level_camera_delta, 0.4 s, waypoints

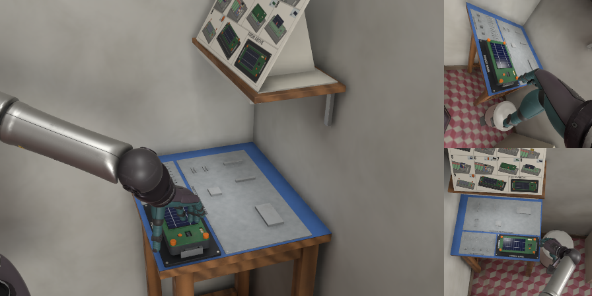R -102 643 854, 0 100 0, 44 0 90, 96, tips 15 -12 123, 21 103 125, 4 106 126, -12 106 122, -28 103 103. Base. Camera 771, 0 47 89, 100 0 0

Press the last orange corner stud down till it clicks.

done
